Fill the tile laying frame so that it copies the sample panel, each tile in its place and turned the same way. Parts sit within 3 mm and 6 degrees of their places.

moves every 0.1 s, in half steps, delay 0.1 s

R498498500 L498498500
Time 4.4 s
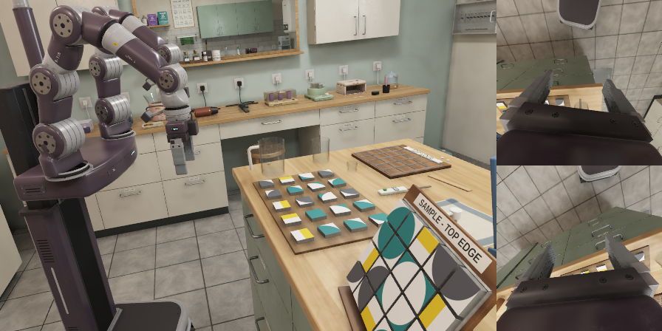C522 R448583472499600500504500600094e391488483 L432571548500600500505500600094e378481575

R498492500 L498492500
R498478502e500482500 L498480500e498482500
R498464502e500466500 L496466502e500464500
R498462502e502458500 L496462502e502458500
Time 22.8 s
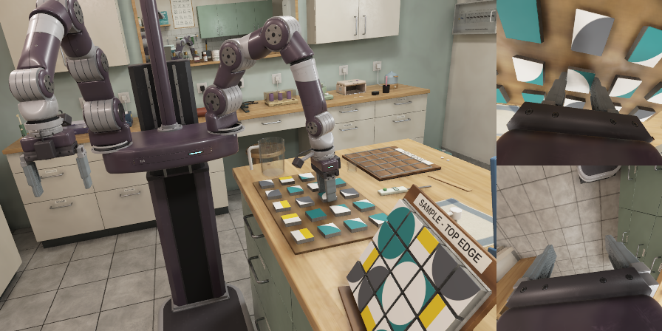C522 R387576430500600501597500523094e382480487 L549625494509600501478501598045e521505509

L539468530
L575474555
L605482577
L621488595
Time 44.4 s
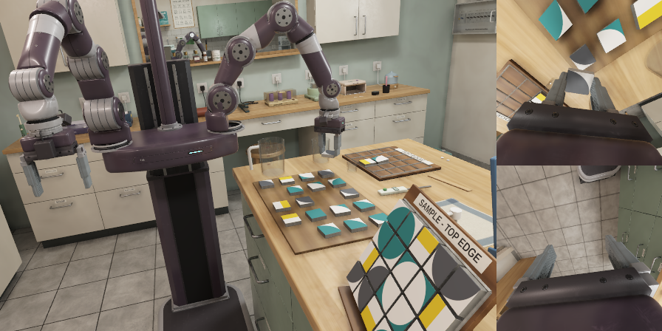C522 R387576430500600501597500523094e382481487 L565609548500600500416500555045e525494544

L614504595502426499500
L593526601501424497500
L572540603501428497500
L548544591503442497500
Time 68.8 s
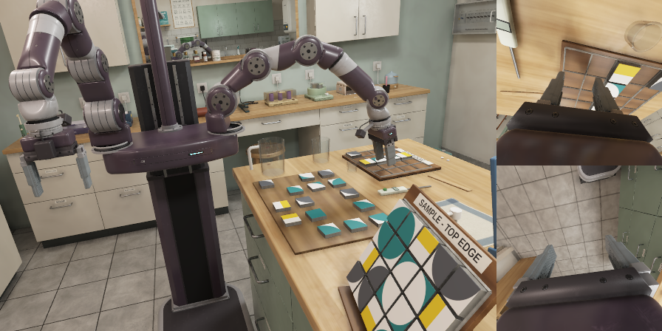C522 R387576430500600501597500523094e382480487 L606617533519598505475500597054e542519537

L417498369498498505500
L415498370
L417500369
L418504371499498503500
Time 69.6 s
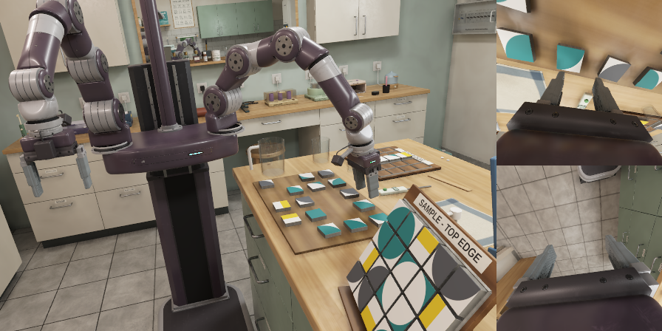C522 R387576430500600501597500523094e382480487 L575619482516599505472499596054e527512507

L482510475
L492504490
hold
hold
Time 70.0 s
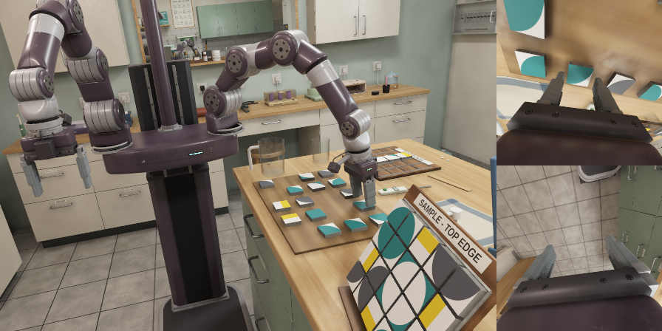C522 R387576430500600501597500523094e382480488 L571622477515599505472500596054e525514502

hold
hold
hold
L499498503
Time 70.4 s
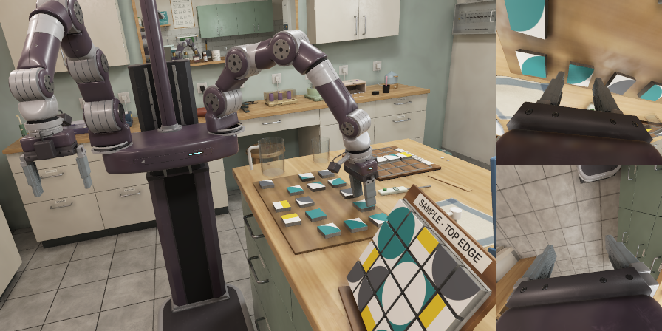C522 R387576430500600501597500523094e382480487 L572621477515599504472500596054e525514502

hold
L499498503
hold
hold
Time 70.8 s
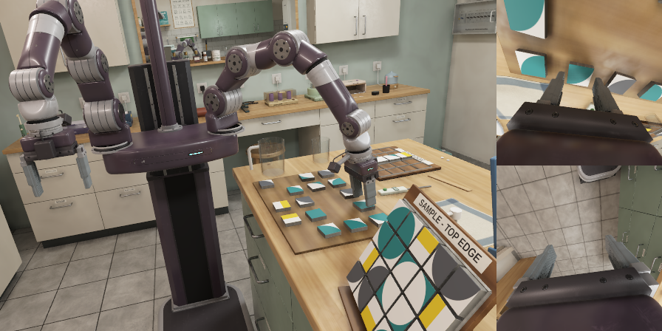C522 R387576430500600501597500523094e382480487 L572622477515599504472500596054e525514502

L498512501
L500526500500502500500
L500522500
L500508500499500498484
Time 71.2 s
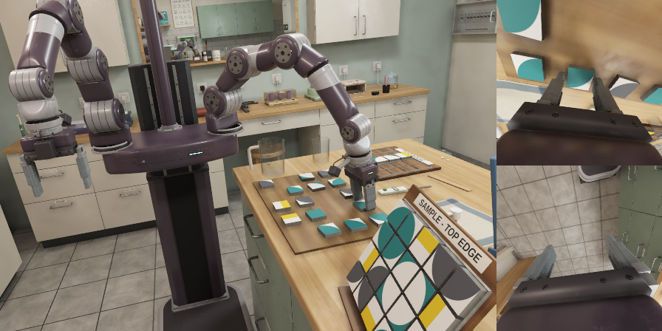C522 R387576430500600501597500523094e382480487 L572625477515599504473500596054e526516502

hold
L497498503500500500500
hold
L498496501
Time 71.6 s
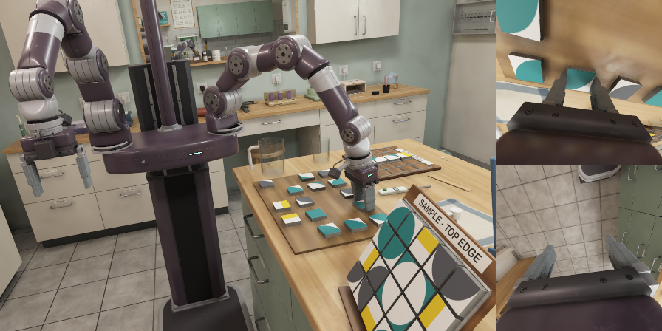C522 R387576430500600501597500523094e382480487 L572626477515599504473500596045e526517501

L498486501
L500474504500500500504
L512466521
L529466540
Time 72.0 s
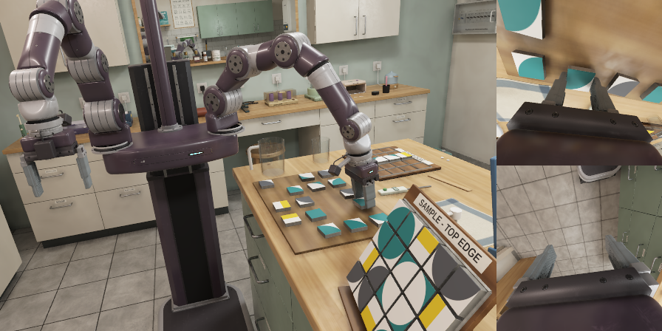C522 R387576430500600501597500523094e382480487 L572623477515599504473500596045e526516502

L554474573500502500500
L579480602
L593488623
L599492629499502498500
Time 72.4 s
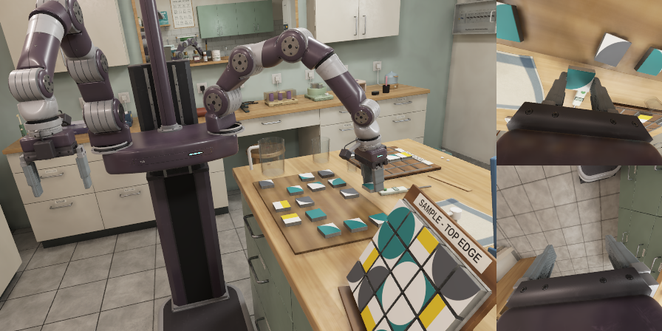C522 R387576430500600501597500523094e382480487 L585618494515599504474500597045e531513511

L601496632
L598498631
L591504623
L581508610501502497500
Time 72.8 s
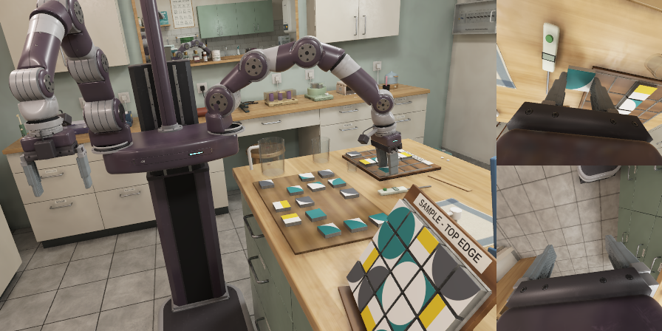C522 R387576430500600501597500523094e382480487 L606618520514599503475501597045e541519527

L562510581
L540508553
L519504527
L506500510
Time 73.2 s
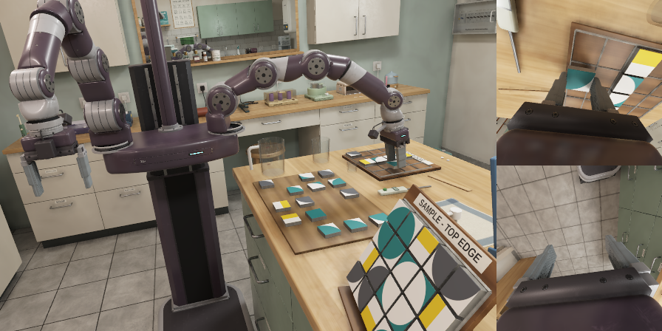C522 R387576430500600501597500523094e382480487 L618620536515599503476501597045e548530537

L499500503
hold
L498500501
hold
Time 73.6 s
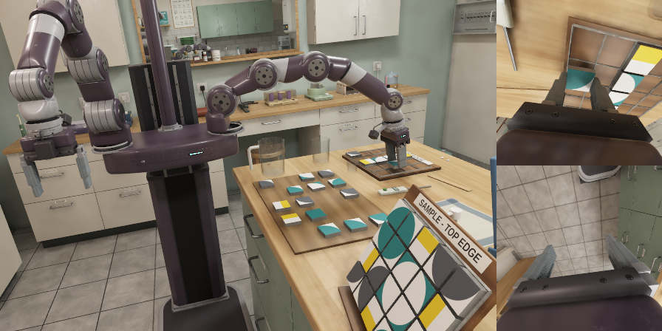C522 R387576430500600501597500523094e382480487 L618620536515599503476500597045e548532538

hold
hold
hold
L498510501
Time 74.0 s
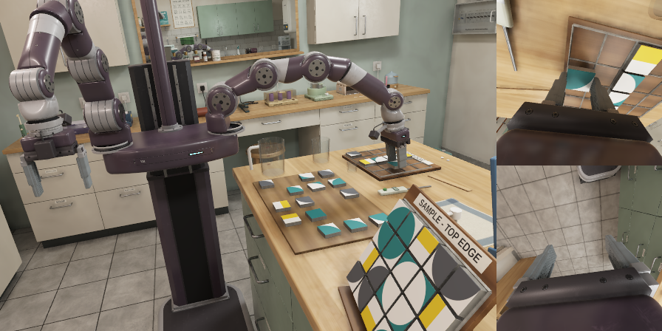C522 R387576430500600501597500523094e382480487 L618621536515599503476500597045e548532538

L498524501
L498522501
L498512501500500500510
L498502501502500499509
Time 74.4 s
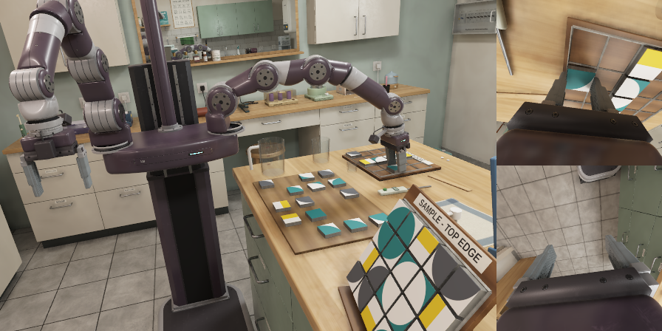C522 R387576430500600501597500523094e382480487 L618624536515599503476501597045e549535538

L498502501
hold
L497494503
L496482501
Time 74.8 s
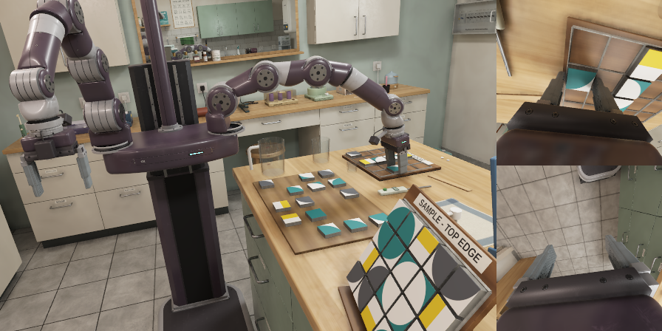C522 R388576430500600501597500523094e382480487 L619625536515599504476500597054e549535537

L493472498
L480468486498500501500
L461470472499500503500
L430476446500500504500
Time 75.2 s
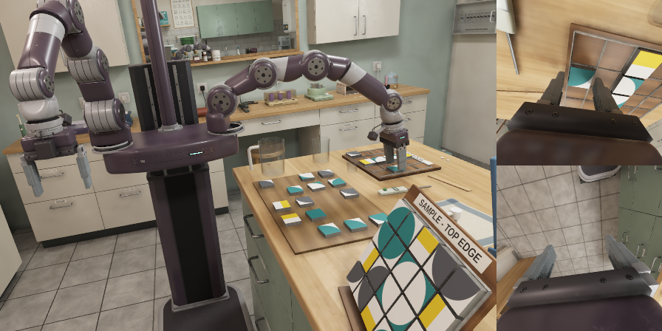C522 R387576430500600501597500523094e382480487 L616620534515599504476500597054e548531537

L401486423498500505500
L382490406498500507500
L373494401499498509500e453438441
Re499498498 L370496398497498510500e454444438
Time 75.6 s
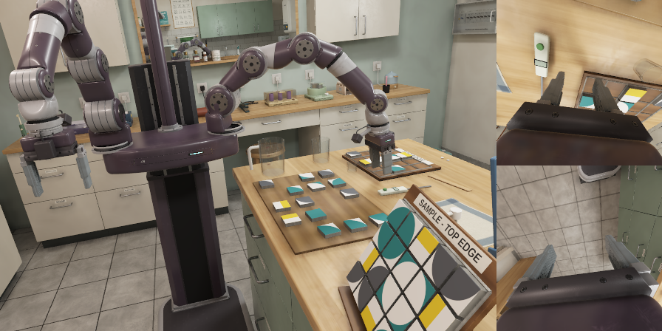C522 R387576430500600501597500523094e382480487 L596618517512599503476500597054e540517529

L370498398497500508500e453454439
L369502401497500510500e446468439
L371498400497498510500e444474438
L368502399497498510500e443482436
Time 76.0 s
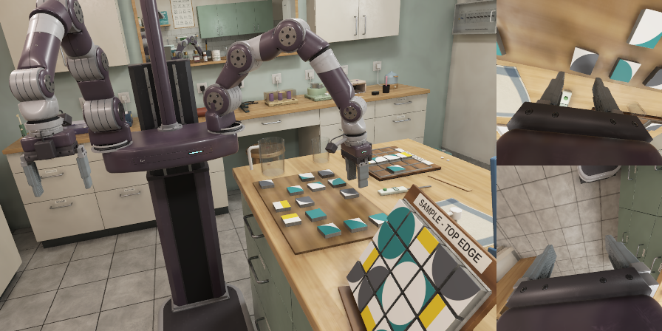C522 R387576430500600501597500523094e382480487 L570618496507600502475500597054e529506516

L371504400497500508500e441488437
L380510407497500508500e446496439
L395514418497498508500e453504445
L420514439e466508457
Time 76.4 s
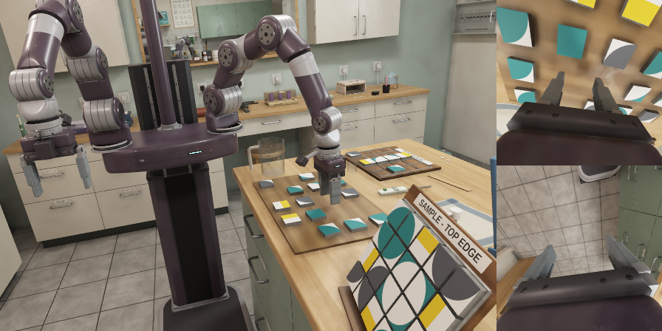C522 R387576430500600501597500523094e382480487 L547619478503600501474500597054e517504503

L445514459498500505500e478510470
L470508479e492508484
L489504494e498506494
L497502499e502504499
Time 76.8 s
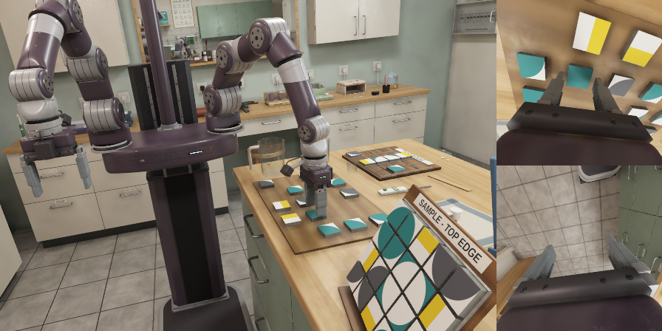C522 R387576430500600501597500523094e382480487 L535622469501600500474500596054e511505496

Le502502499
hold
hold
L499512503
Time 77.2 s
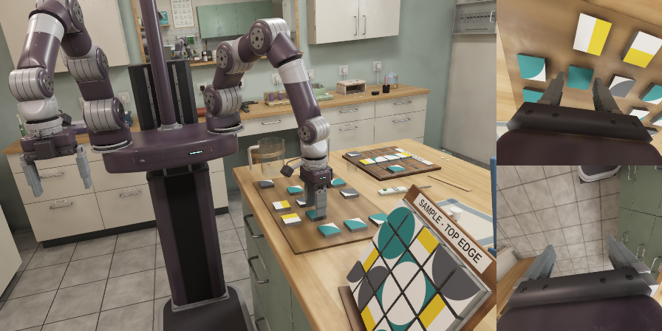C522 R387576430500600501597500523094e382480487 L535622468500600500474500597054e512506496

L501524502
L501520502
L501508502500502500484
hold
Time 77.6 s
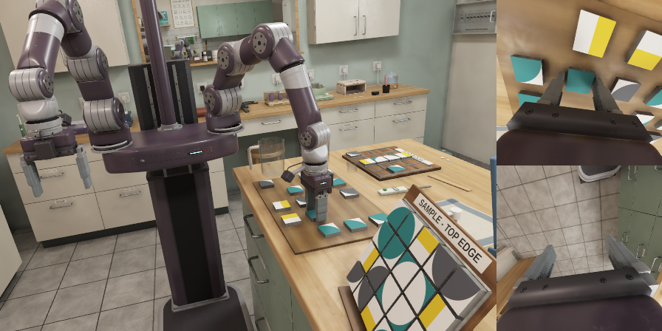C522 R387576430500600501597500523094e382480487 L535626468500600500474500597050e513508494

hold
hold
L498496501
L498486501500498500504
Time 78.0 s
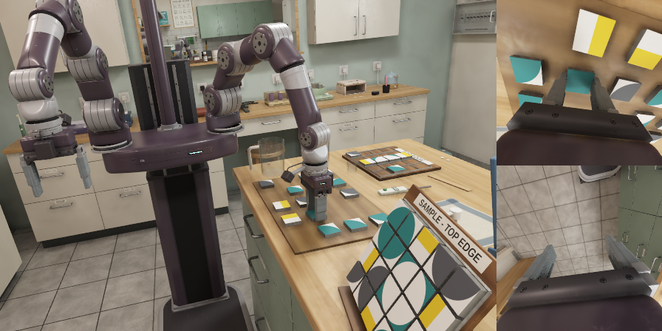C522 R387576430500600501597500523094e382480487 L535626468500600500475500597045e513509494

L501474504
L513468516500500500500
L529468531
L558474555
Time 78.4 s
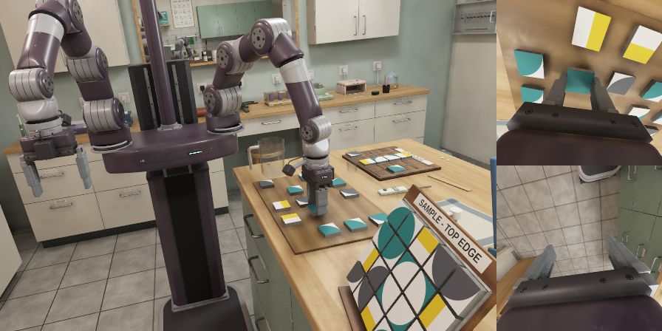C522 R387576430500600501597500523094e382480487 L537622470500600500474500597045e512506497

L581480576
L595488590
L602492598
L605494599501502497500
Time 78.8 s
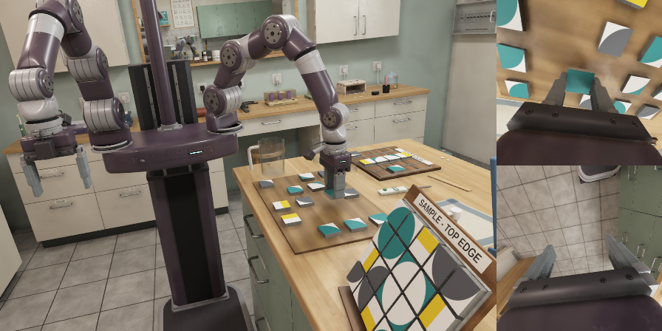C522 R387576430500600501597500523094e382480487 L554618486499600499474500597045e520504507

L606496600
L605498599
L605498599
L606500600
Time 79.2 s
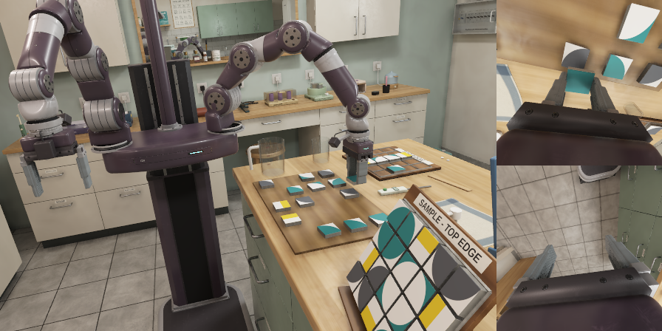C522 R387576430500600501597500523094e382480487 L576618506499600499475500597045e532508520

L603502599501502497500
L596506591
L585508581
L564510561
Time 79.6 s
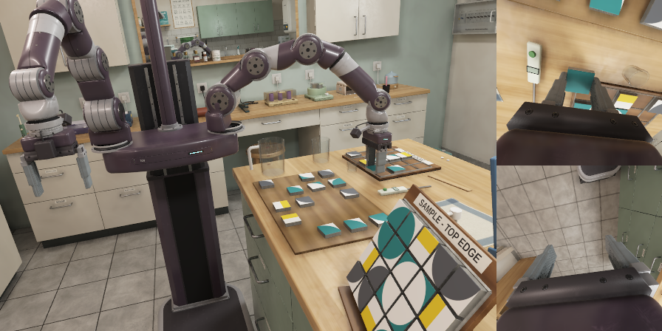C522 R388576430500600501597500523094e382480487 L597619526499600500476500597045e542518532

L541508540
L519506521
L505502509
L501500502500500500500
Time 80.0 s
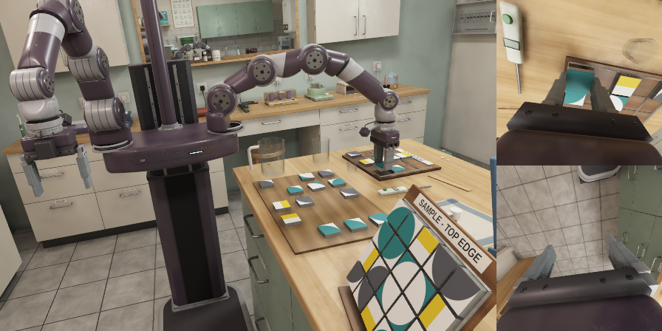C522 R387576430500600501597500523094e382480487 L605621533500600500476500597045e547526537

hold
hold
hold
hold
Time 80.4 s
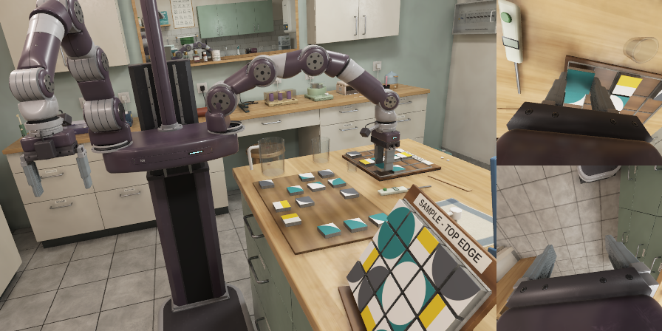C522 R387576430500600501597500523094e382480487 L605621533500600500476500597045e547527537

L498510501
L498522501
L498522501
L499512503500500500510
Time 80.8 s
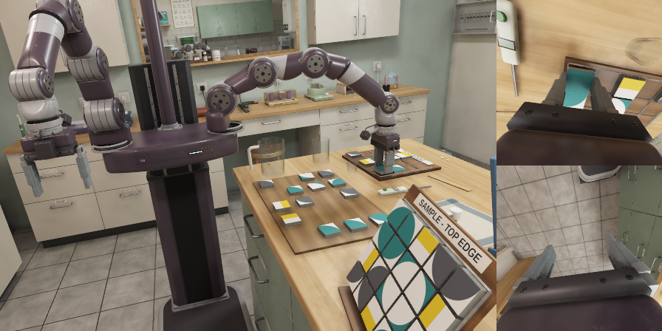C522 R387576430500600501597500523094e382480487 L605624533500600500476500597045e547529537

L499502503499500498509
L496496501
L496484500500500500500
L497472497500502500500
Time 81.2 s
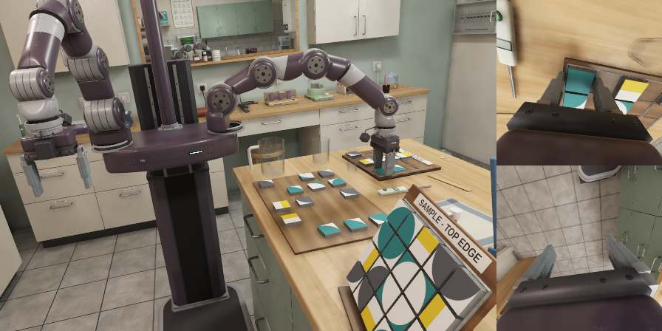C522 R387576430500600501597500523094e382480487 L605625533500600500476500597054e548529537

L490468485500510500500
L476472466500520500500
L457480433500538500500
L441486405500552500500
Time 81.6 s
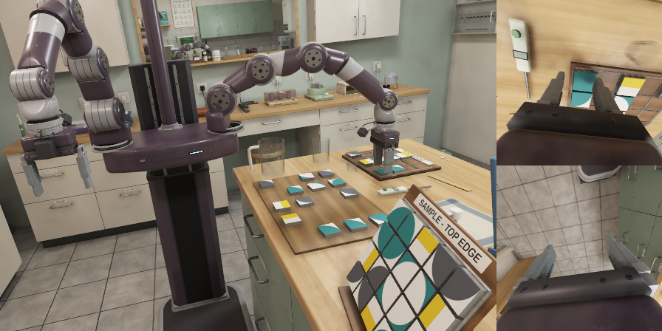C522 R387576430500600501597500523094e382480487 L602619528500600500486500599054e546524535

L432490387500562500500
L428494380501568502500
L427496378499570503500
L427498378498570501500
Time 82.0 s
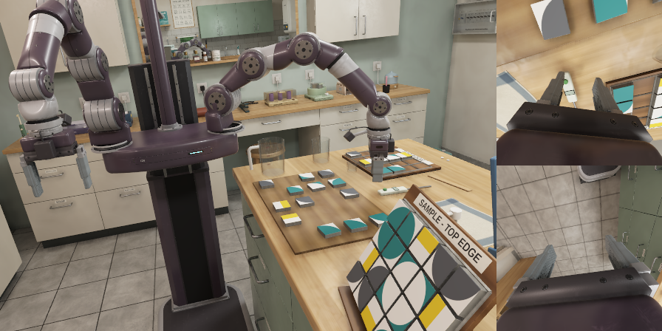C522 R387576430500600501597500523094e382480487 L589618504501600501531499595054e539517522

L427498378498570501500
L425498379499570503500
L425500379498570501500
L427504378498568501500
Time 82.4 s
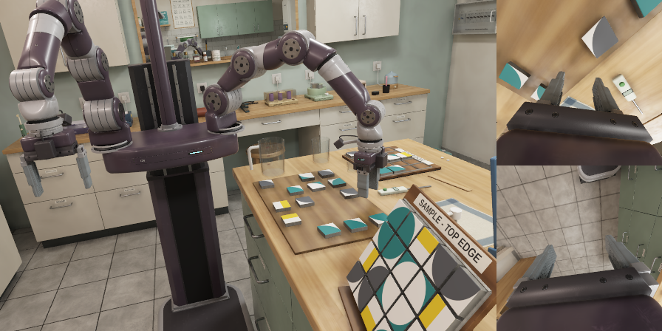C522 R387576430500600501597500523094e382480487 L576618481500600501569499573054e531514507

L432508387498564501500
L439510399498558501500
L454512426498544501500
L469512452498528501500
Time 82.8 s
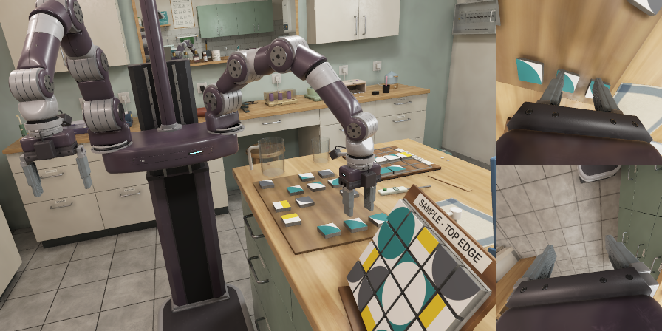C522 R387576430500600501597500523094e382480487 L561620456500600500595499530054e523518494

L484508476498514501500
L495504491
L499500498
hold
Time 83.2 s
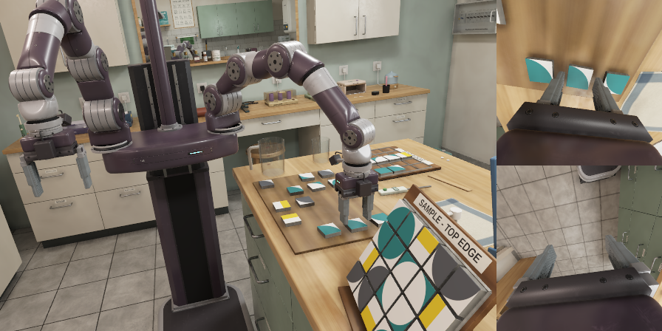C522 R387576430500600501597500523094e382480487 L558622451500600500598500522054e521521490

hold
L499512503500502500500
L499522503
L499520503
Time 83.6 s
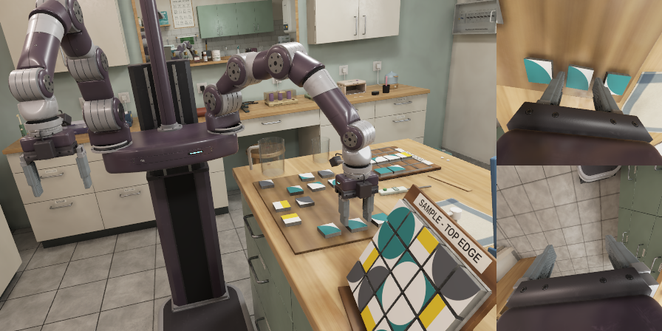C522 R387576430500600501597500523094e382480487 L558623451500600500598500521054e522521490

L499508503500500500484
hold
hold
hold
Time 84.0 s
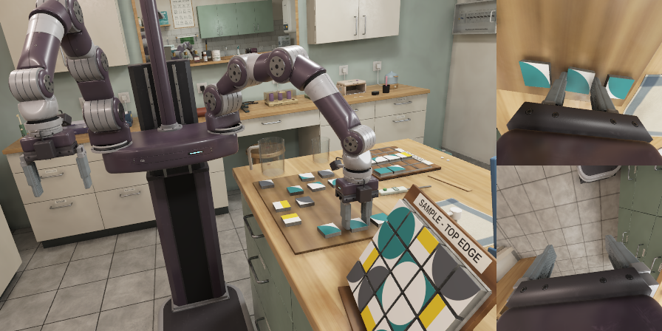C522 R387576430500600501597500523094e382480487 L558626451500600500598500521045e522523489

L498496501
L498486501499500498504
L501474504
L508466521
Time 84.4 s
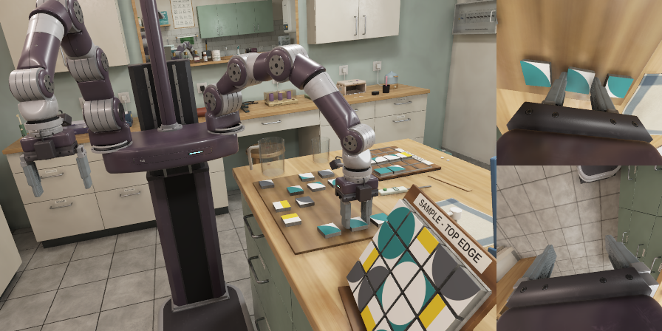C522 R387576430500600501597500523094e382480487 L558625451500600500598500521045e522523489

L517468545
L536474581
L550482612
L560486631501498502500
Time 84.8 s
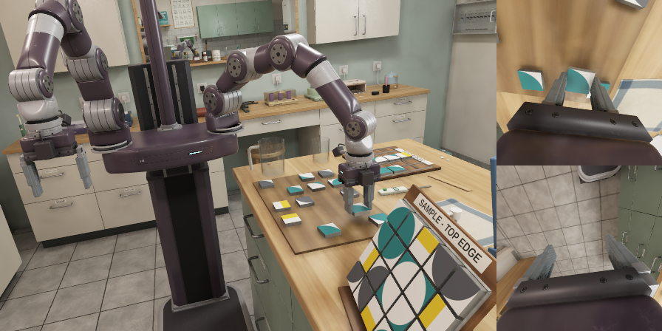C522 R387576430500600501597500523094e382480487 L562620460501600500598500521045e524516495

L563490641
L565494644502498499500
L565496644
L565496644502498499500
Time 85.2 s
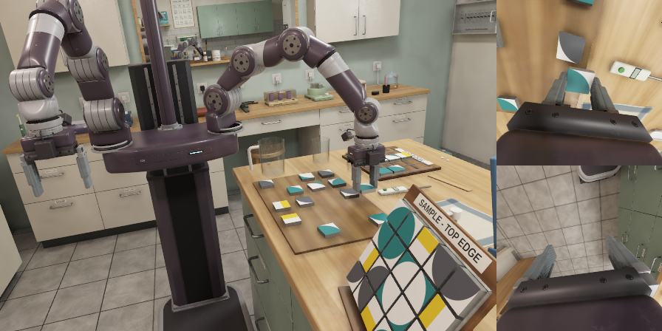C522 R387576430500600501597500523094e382480487 L577618492500600499598501522045e531512511

L567498644
L567500644502498499500
L564502642
L559504634501498497500
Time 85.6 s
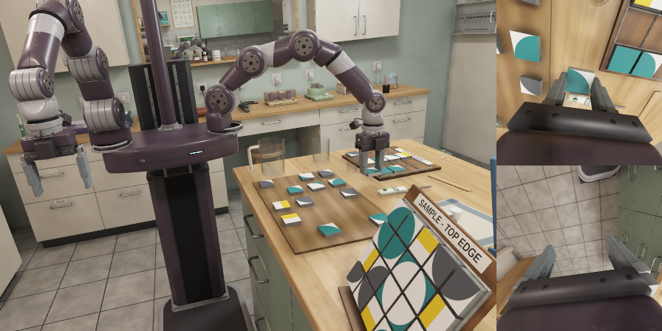C522 R387576430500600501597500523094e382480487 L591618521499600499597501523045e539515528

L553506619
L539508588
L525508559
L513506529
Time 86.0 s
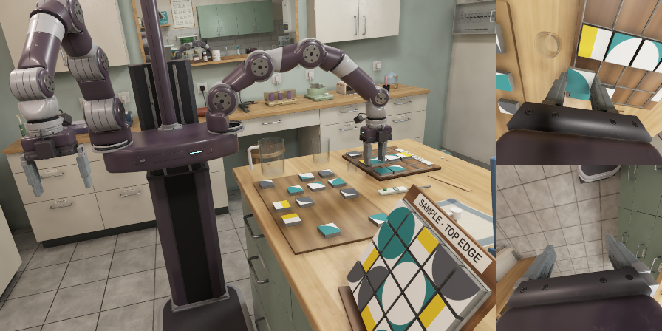C522 R387575430500600501597500523094e382480487 L601620543500600499597501524045e544521542

L504502511
hold
hold
L498498501
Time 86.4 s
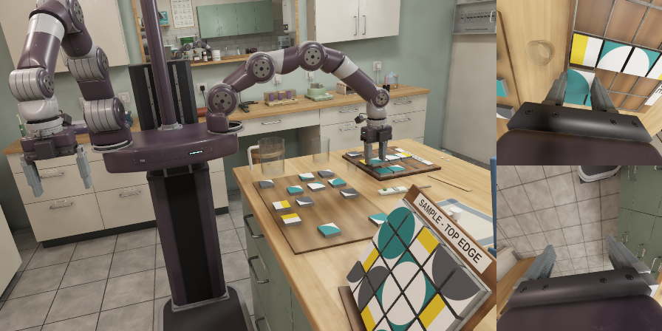C522 R387576430500600501597500523094e382480487 L602621545500600500597500524045e545524544

hold
hold
hold
L497512499
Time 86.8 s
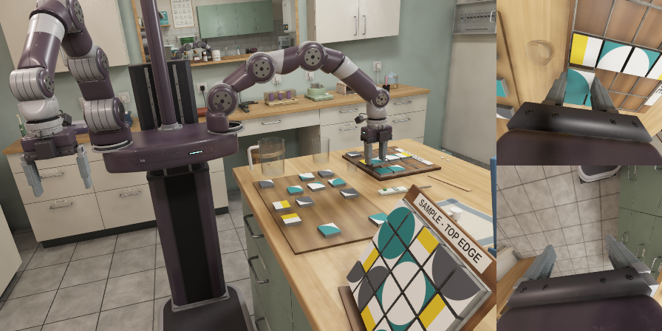C522 R387576430500600501597500523094e382480487 L602621545500600500597500524045e545524544

L497524499
L497522499
L500510500500500500510
L498504501500500500509
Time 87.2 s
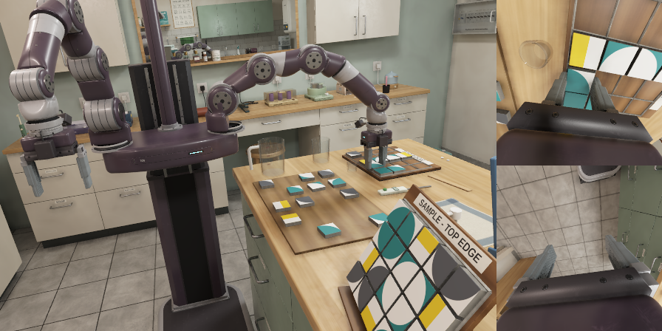C522 R387576430500600501597500523094e382480487 L602625545500600500597500524045e546526544

L498502501
hold
L498494501
L498484501
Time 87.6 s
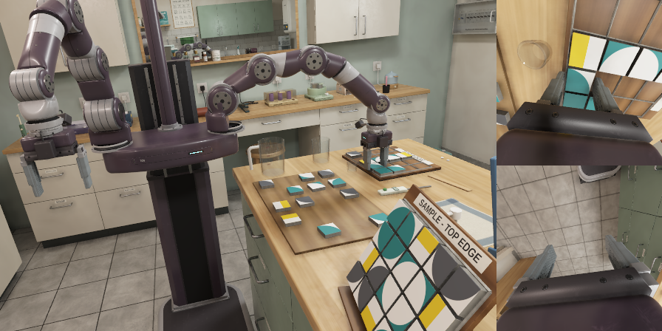C522 R387576430500600501597500523094e382480487 L602625545500600500597500524054e547527544

L495472498
L485468484
L475470463497500499500
L453478430496498500500
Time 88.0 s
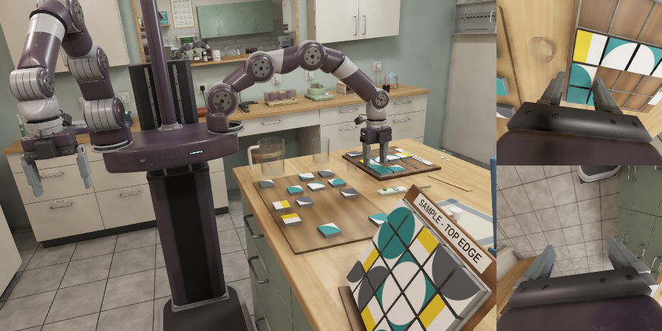C522 R387576430500600501597500523094e382480487 L601621543500600500597500524054e545523543

L436484401494498500500
L424488382493500498500
L419492375493500498500
L416496374491498499500
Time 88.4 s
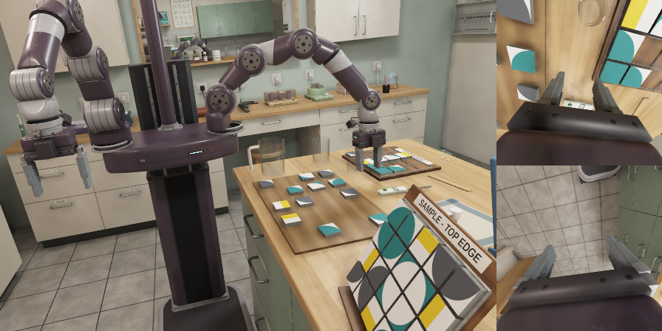C522 R387576430500600501597500523094e382480487 L588618521502600496597499525054e539513533

L416496372491498499500
L416496372491498499500
L416496372491498499500
L416496372491498499500
